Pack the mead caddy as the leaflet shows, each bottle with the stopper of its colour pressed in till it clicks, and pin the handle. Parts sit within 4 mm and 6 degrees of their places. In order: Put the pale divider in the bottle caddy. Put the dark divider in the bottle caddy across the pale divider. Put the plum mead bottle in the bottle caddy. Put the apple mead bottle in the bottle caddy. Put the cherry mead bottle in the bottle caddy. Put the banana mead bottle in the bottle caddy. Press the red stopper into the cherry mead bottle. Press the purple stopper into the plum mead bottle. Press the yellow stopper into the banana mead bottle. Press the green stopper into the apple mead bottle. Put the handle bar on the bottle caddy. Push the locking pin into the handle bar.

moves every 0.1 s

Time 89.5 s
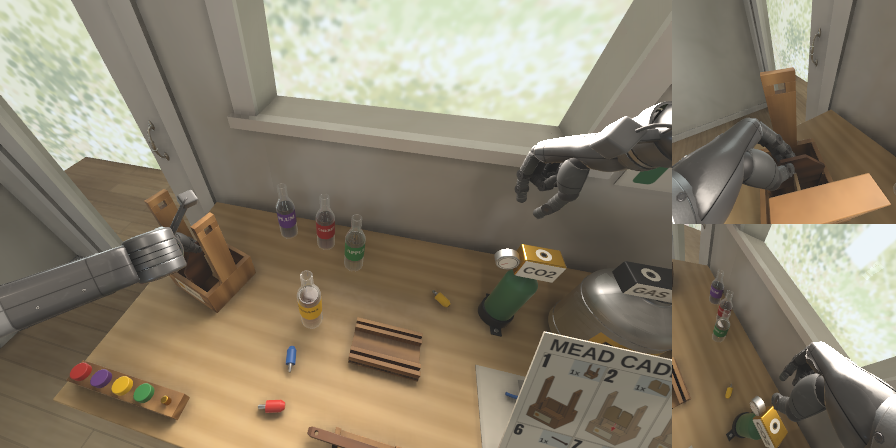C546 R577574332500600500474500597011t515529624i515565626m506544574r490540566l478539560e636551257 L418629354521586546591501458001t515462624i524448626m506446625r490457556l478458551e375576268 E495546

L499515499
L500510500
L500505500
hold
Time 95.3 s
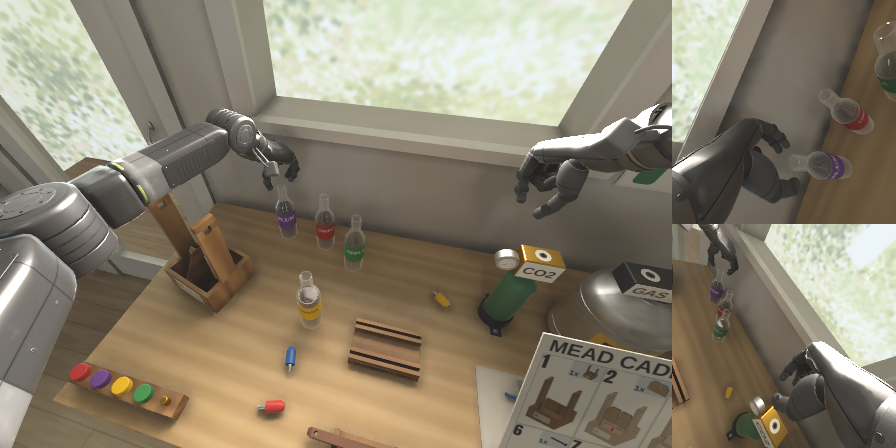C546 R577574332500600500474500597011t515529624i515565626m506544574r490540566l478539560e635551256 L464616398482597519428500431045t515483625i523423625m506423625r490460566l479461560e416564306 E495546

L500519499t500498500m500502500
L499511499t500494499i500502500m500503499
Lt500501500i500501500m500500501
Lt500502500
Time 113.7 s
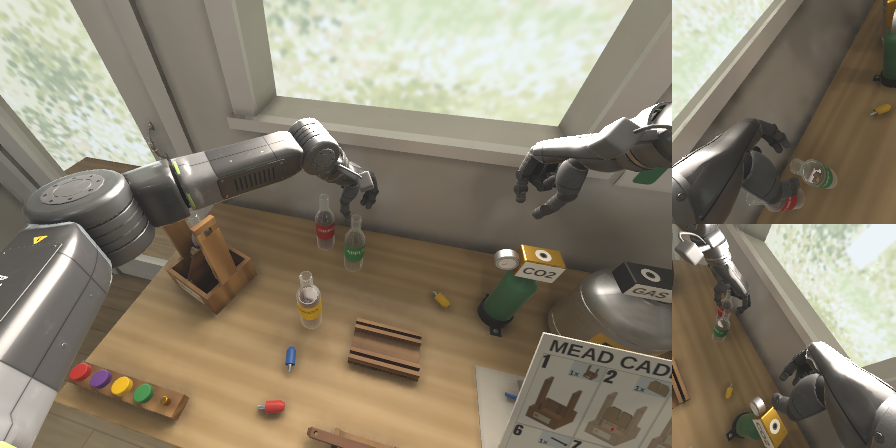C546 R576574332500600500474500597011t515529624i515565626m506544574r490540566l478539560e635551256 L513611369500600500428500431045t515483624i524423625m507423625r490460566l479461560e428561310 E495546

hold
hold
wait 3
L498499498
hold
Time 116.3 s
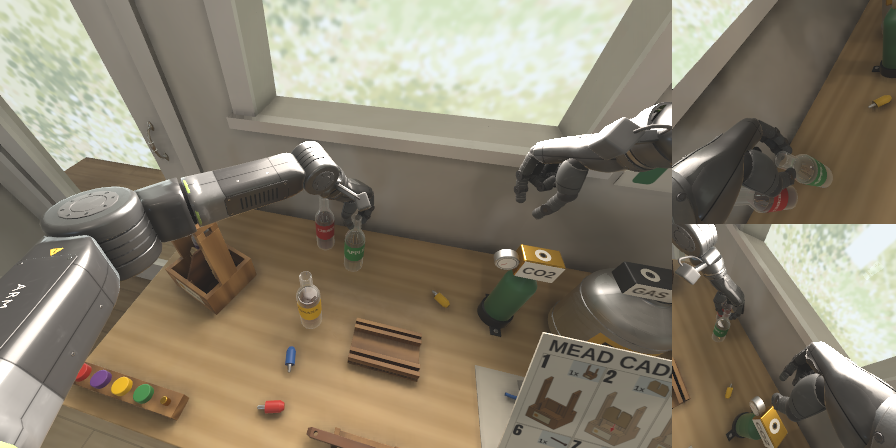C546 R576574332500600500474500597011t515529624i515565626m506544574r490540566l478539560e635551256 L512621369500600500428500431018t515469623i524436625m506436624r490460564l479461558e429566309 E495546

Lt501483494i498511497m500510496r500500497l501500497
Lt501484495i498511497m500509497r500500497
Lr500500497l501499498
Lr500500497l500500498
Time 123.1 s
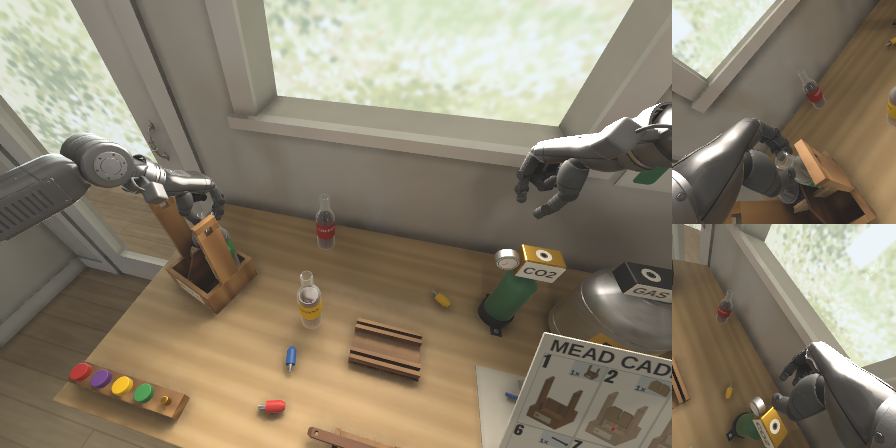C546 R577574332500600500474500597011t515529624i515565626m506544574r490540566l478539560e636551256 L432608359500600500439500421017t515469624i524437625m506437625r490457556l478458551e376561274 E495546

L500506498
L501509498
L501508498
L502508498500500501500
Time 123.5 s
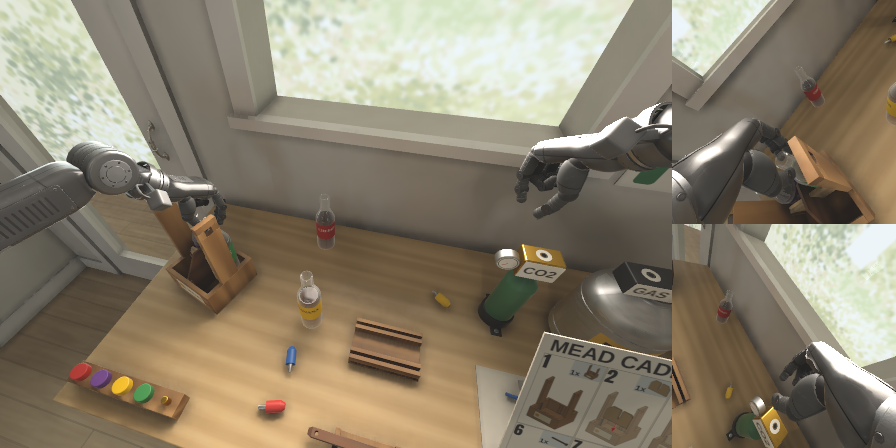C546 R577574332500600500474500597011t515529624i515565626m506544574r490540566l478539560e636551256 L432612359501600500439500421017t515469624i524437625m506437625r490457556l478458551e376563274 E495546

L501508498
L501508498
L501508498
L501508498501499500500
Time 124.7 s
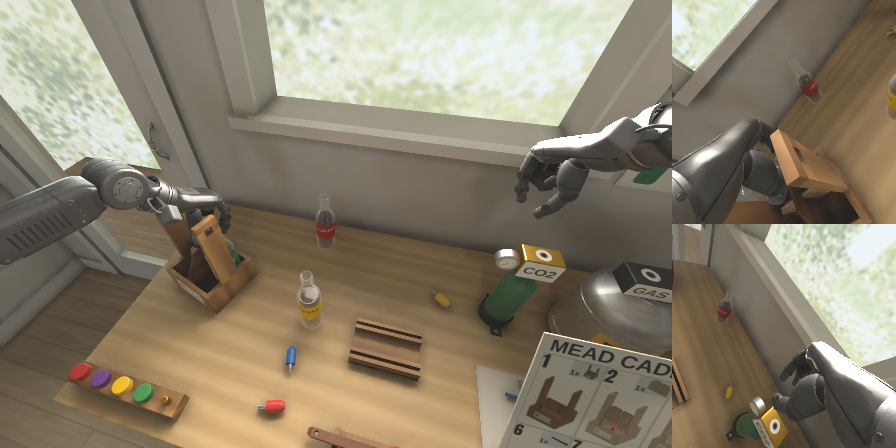C546 R577574332500600500474500597011t515529624i515565626m506544574r490540566l478539560e636551256 L433618358500600500440500420017t515469624i524437625m506437625r490457556l478458551e376565273 E495546

Lt500501500i500499500m500499500
Lt500501500i500498500m500498500
Lt500501500i500497500m500498500
Lt500502500i500497500m500497500
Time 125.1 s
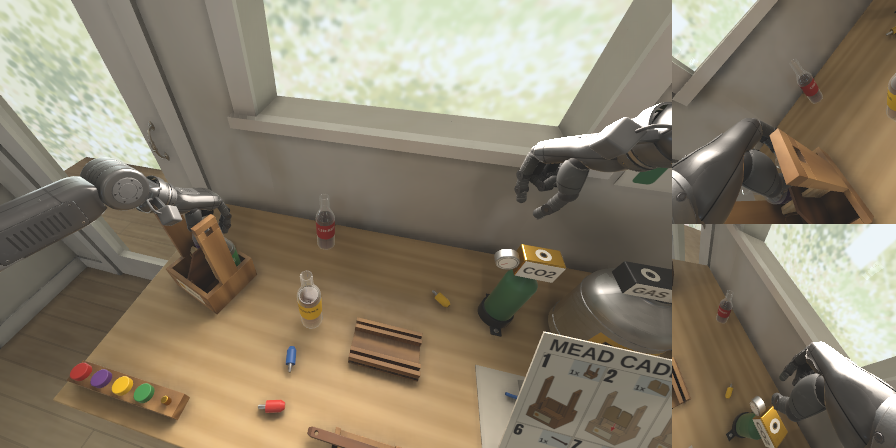C546 R577574333500600500474500597011t515529624i515565626m506544574r490540566l478539560e636551257 L432618358500600500440500420021t514471624i524435625m506436625r490457556l478458551e376565274 E495546

Lt500504500i500497500m500497500
hold
Lt500502500m500498500r500502502l500501502
Li500499500m500498500r500501504l500501503
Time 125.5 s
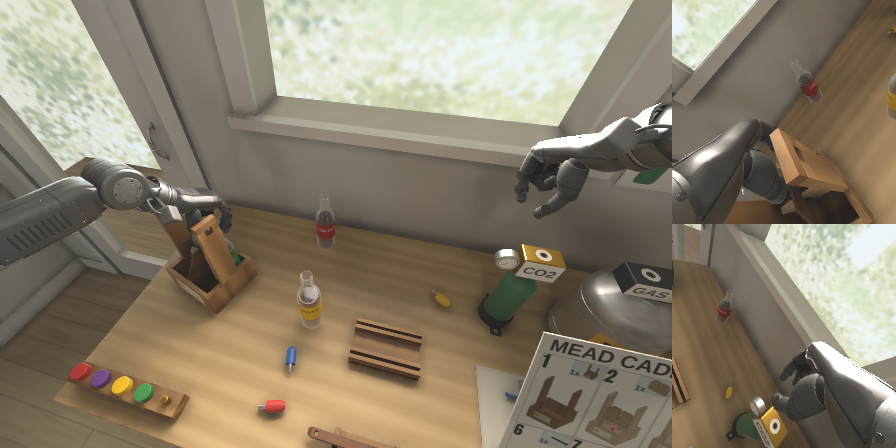C546 R577574333500600500474500597011t515529624i515565626m506544574r490540566l478539560e636551256 L432619358500600500440500420028t514475624i524432625m506432625r490457556l478458551e376565273 E495546

L500492500t501502500i500497500m500497500r500503504l501502506
L500481500m500497500r500501506l500500504
L505471506500499500500t501505500i500495500m500495500r500500504l500500502e503486508
L514469517500496500500t500507500i500493500m500493500r500500504l500500502
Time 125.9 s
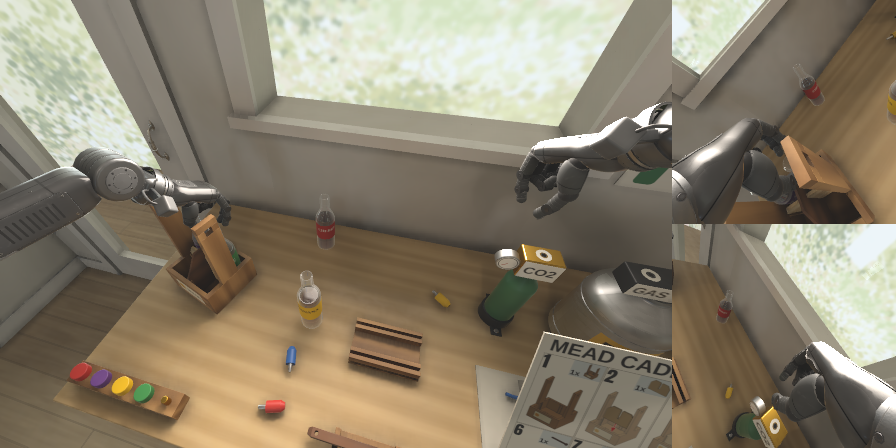C546 R577574333500600500474500597011t515529624i515565626m506544574r490540566l478539560e636551256 L433612359500600500440500420035t515478624i524428625m506428625r490459563l478460556e376563275 E495546

L524471529500494500500
L530475537500492500500i500497500r500500502
L533480538500490500500l501500501
L537483535500489500500r500500501l501500501
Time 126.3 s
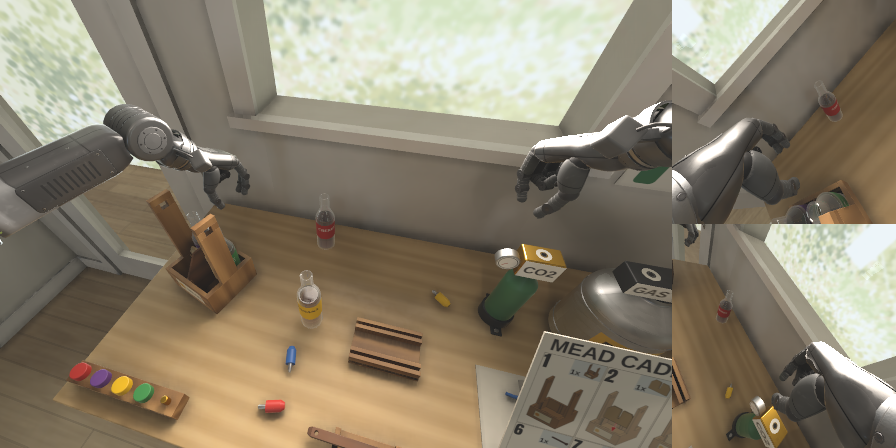C546 R577574332500600500474500597011t515529624i515565626m506544574r490540566l478539560e636551256 L444602373500600500449500414046t515483624i524423625m506423625r490460565l478460558e387558288 E495546

L542487530500487500500
L547493524501486500500l500501501
L550499517501485500500e541493527
L552505511501484501500e543495524
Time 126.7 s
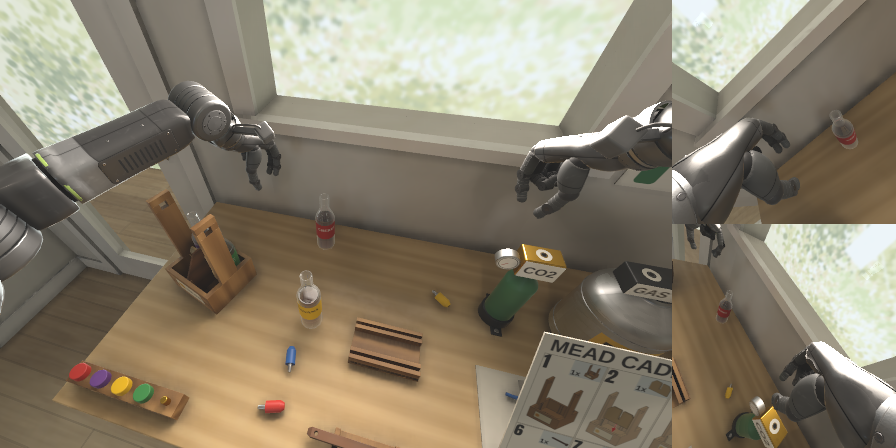C546 R577574332500600500474500597011t515529624i515565626m506544574r490540566l478539560e636551256 L463599383500600499467499406046t515483624i524423625m506423625r490460566l479461559e403556300 E495546

L552507507501483501500e544497521
L553509506501484500500e549501520
L549512506501485500500e550503517
L543515504501487500500e547504513
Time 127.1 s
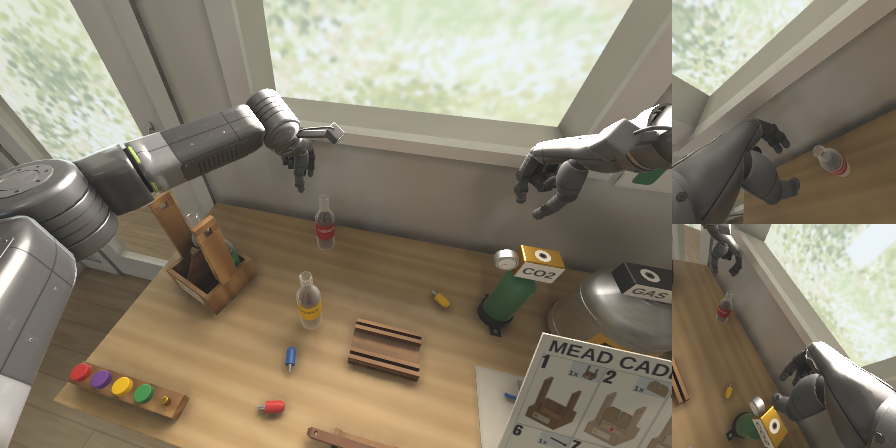C546 R577575332500600500474500597011t515529624i515565626m506544574r490540566l478539560e635551256 L482603386499600499486499401046t515483624i524423625m506423625r490460566l478461559e422556309 E495546

L530518502500490500500
L515517501
L503512500501498499500
L499506499
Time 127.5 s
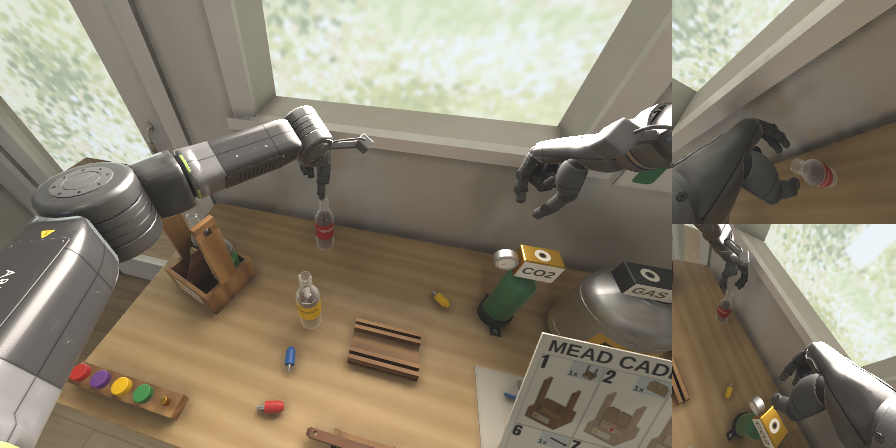C546 R576574332500600500474500597011t515529624i515565626m506544574r490540566l478539560e635551256 L492611388500600500498500400046t515483624i524423625m506423625r490460566l478461559e431559310 E495546

hold
hold
hold
hold
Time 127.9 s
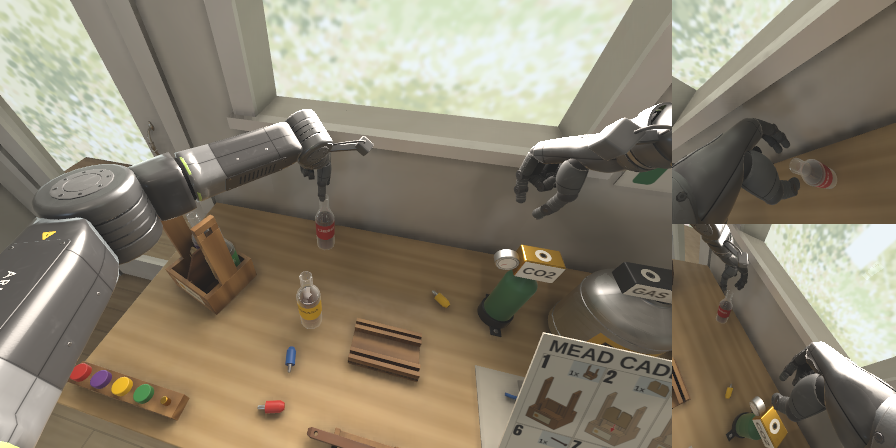C546 R576574332500600500474500597011t515529624i515565626m506544574r490540566l478539560e635551256 L492611388500600500498500400046t515483624i524423625m506423625r490460566l478461559e431559310 E495546

hold
hold
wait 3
L498499499
hold
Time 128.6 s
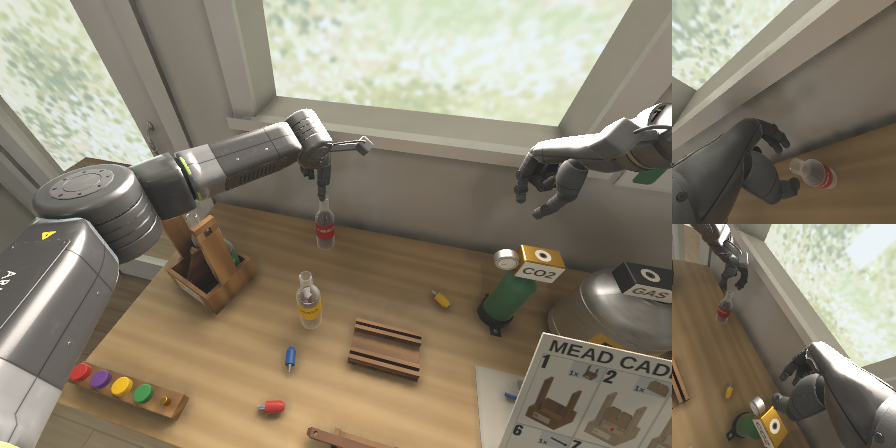C546 R576574332500600500474500597011t515529624i515565626m506544574r490540566l478539560e635551256 L492611388500600500498500400046t515483624i524423625m506423625r490460566l478461559e431559310 E495546

hold
hold
L500510498
L501521497t500498500i500503500m500503500
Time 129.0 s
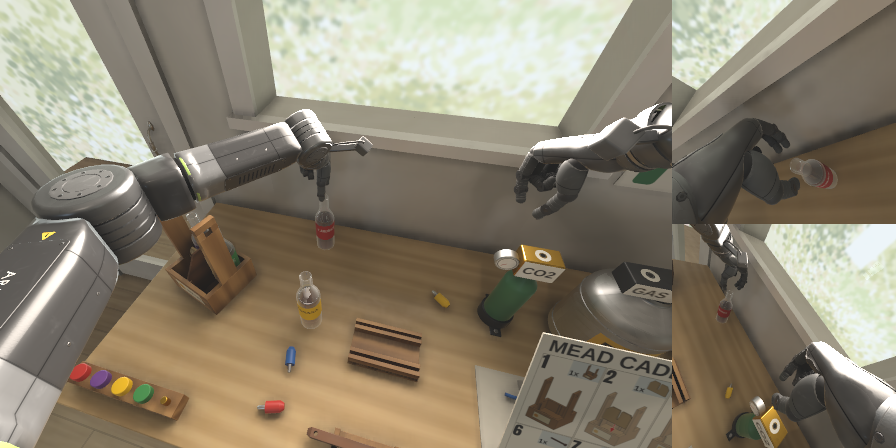C546 R576574332500600500474500597011t515529624i515565626m506544574r490540566l478539560e635551256 L492611388500600500498500400046t515483624i524423625m506423625r490460566l478461559e431560310 E495546

L501525497t500495500i500502500m500502500
L500519499500500500500t500498500
L499510499t500495500i499503500m500503500
Lt500501500i500501500m500501500
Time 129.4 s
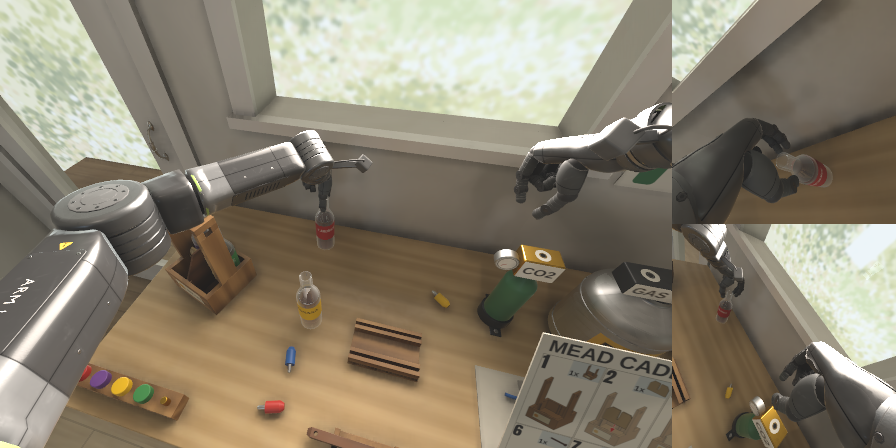C546 R576574332500600500474500597011t515529624i515565626m506544574r490540566l478539560e635551256 L493621387500600500498500400041t515480624i524425625m506425625r490460566l478461559e432565310 E495546

L499499499500500500500
Lt500499500i500502500m500502500
Lt500492500i500508500m500508500
Lt500489500i500512500m500512500
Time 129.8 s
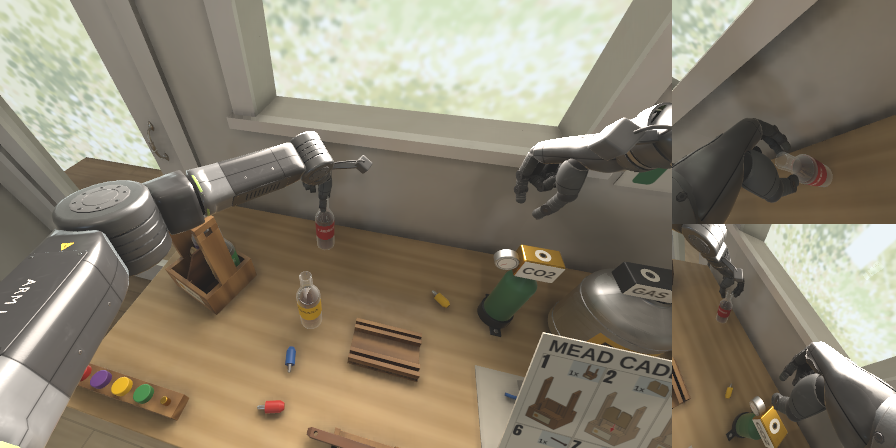C546 R576574332500600500474500597011t515529624i515565626m506544574r490540566l478539560e635551256 L493621387500600500498500400034t515478624i524429625m506429625r490460566l478461559e432565310 E495546

Lt500489500i500511500m500511500
Lt500498499i500501499m500501499
Lt501492498i499503499m500503498r500500498l501499498
Lt502484495i499507498m500507497r500500497
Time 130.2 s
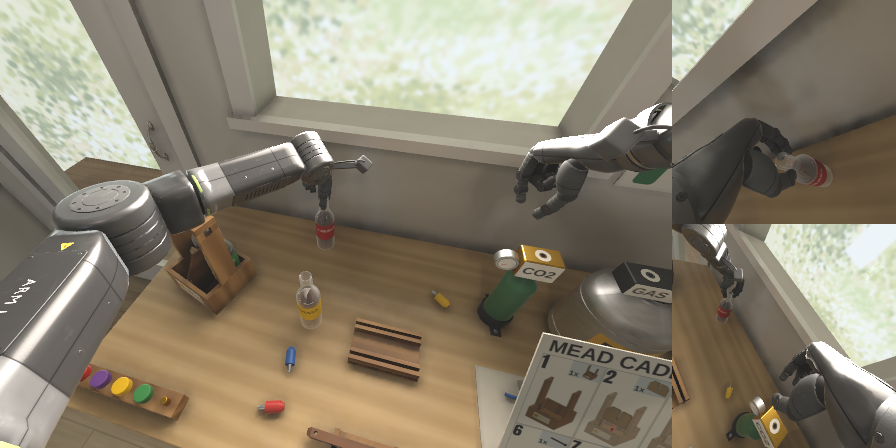C546 R576574332500600500474500597011t515529624i515565626m506544574r490540566l478539560e635551256 L493621387500600500498500400020t515471624i524436625m506436625r490460566l478461559e432565310 E495546

Lt502481494i499510497m500509497r500500497l501500497
Lt502481494i498511497m500510497r500500497l500500498
Lr500500497l500500498
Li498510497r500500497l501499498
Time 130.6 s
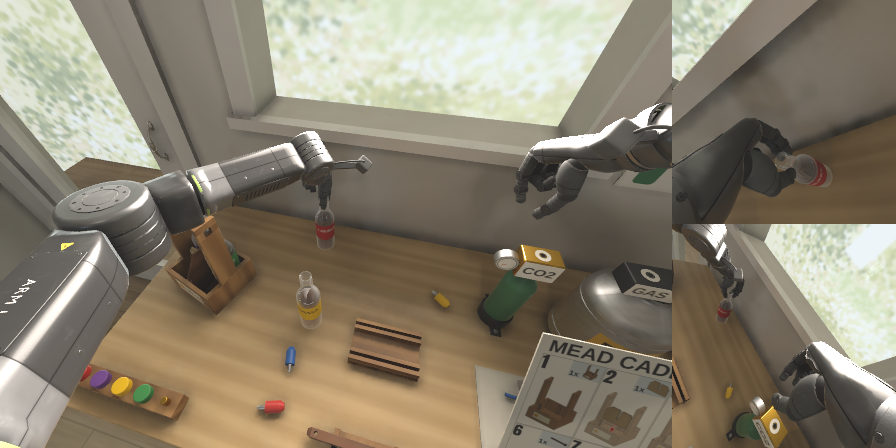C546 R576574332500600500474500597011t515529624i515565626m506544574r490540566l478539560e635551256 L493621387500600500498500400017t515469624i524438625m506438625r490460562l479461556e432565310 E495546

Lr500500497l501499498
hold
Lt502480493r500499497l500500498
L498490499
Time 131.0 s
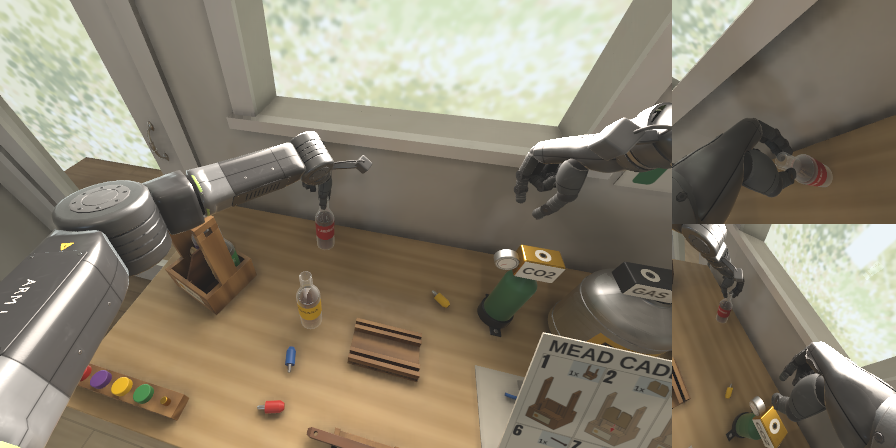C546 R576574332500600500474500597011t515529624i515565626m506544574r490540566l478539560e635551256 L493621387500600500498500400017t515470624i524438625m507438625r490460559l479460554e432565310 E495546

L498475499
L492459499m499509496r499499499l500499499e490477500
L481450497500499500500e483472499
L471447496e476473496
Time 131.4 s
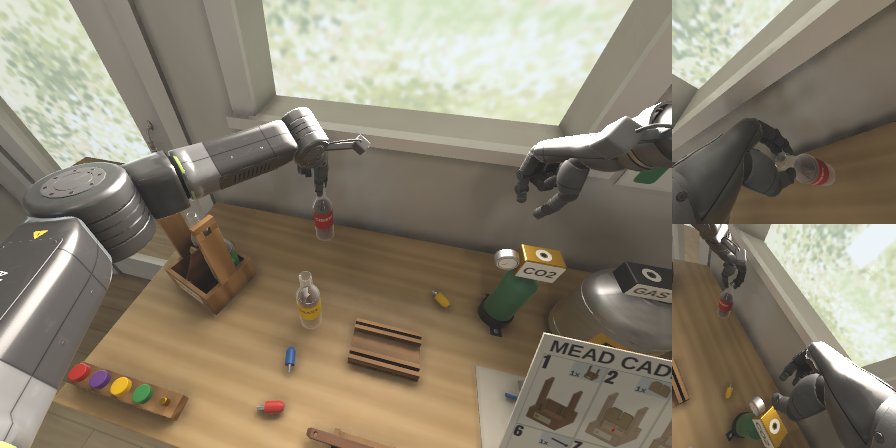C546 R576574332500600500474500597011t515529624i515565626m506544574r490540566l478539560e635551256 L489608387500600500499500400016t515469624i524438625m506438625r490459557l479459552e428557310 E495546

L467447496500498500500t501481494r500499499l500499499e476474495
L466450497500498500500e477477493
L467449497500498500500e481475493
L467449497500498500500
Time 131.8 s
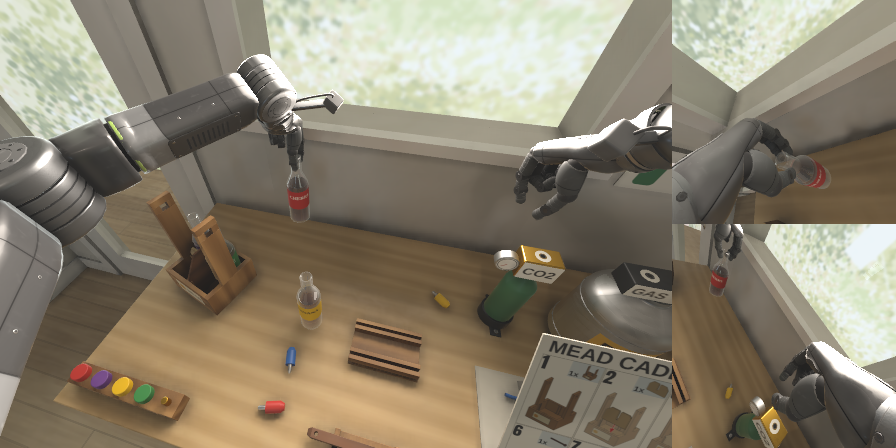C546 R576574332500600500474500597011t515529624i515565626m506544574r490540566l478539560e636551256 L476588386500600500501500400016t515469624i524438625m506438625r490458556l478458551e418547307 E495546

L467450496
L466447496500498500500
L465450497
L466450497500498500500
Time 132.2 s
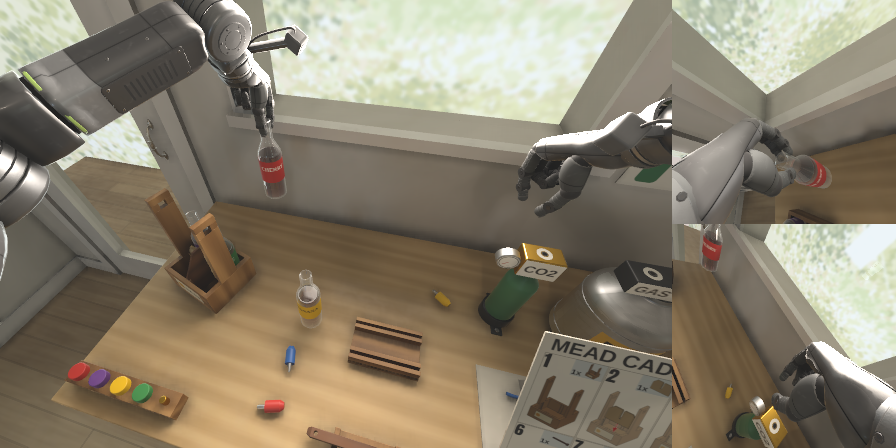C546 R577573332500600500474500597011t515529624i515565626m506544574r490540566l478539560e635551256 L463567385499600500504500400016t515469624i524438625m506438625r490458556l478458551e412538303 E495546

L467450497500498500500e492476491
L466450496500498500500e493474490
L465450495500498500500
L463458489500498500500
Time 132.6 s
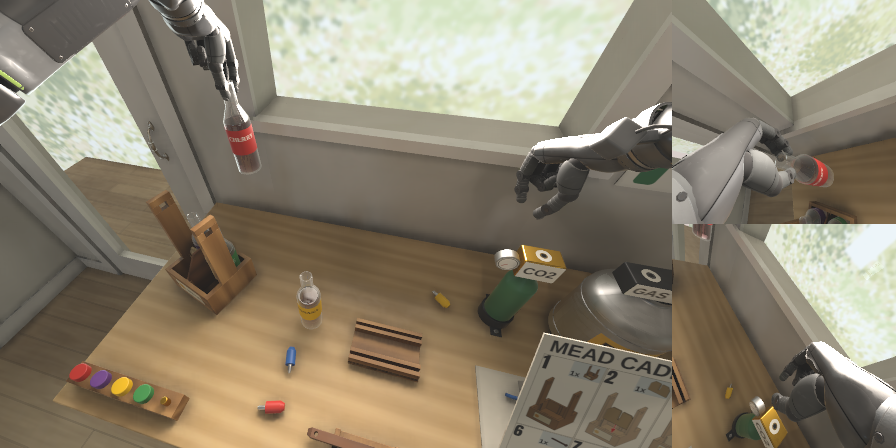C546 R577574332500600500474500597011t515529624i515565626m506544574r490540566l478539560e636551256 L449548384500600500506500400016t515469624i524438625m506438625r490458556l478458551e409529299 E495546

L458466481500497500500
L458486471
L462508464500498500500
L470527461
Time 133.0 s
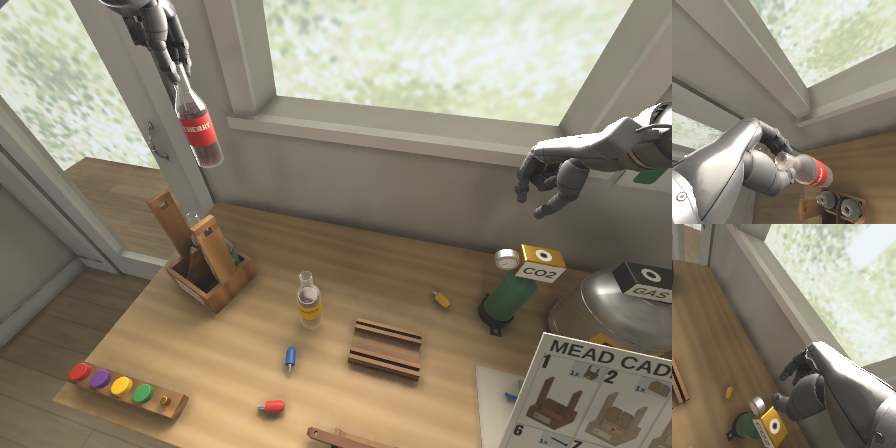C546 R577574332500600500474500597011t515529624i515565626m506544574r490540566l478539560e636551256 L434542374500600500510500400016t515469624i524438625m506438625r490458556l478458551e396529291 E495546

L475535461499498500500e458522469
L480539461e462521467
L482540462
L482540462499499500500
